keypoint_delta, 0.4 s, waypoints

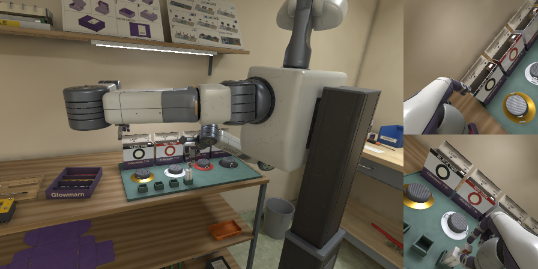R -24 447 961, -6 99 13, -45 -14 88, 11, tips 15 29 124, 15 65 126, 7 44 74, -10 40 66, -21 39 59. L -314 322 945, 0 100 1, 8 1 -100, 96, tips 15 12 123, 24 -102 125, 6 -106 125, -10 -40 66, -21 -39 59. Camera 564, 2 31 95, 100 -7 0

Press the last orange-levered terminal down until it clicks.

R500501500497499507503501495t500505500i500495500m500500500r500500500l500500500 L500500500t500500500i500497499m500500500l501500500
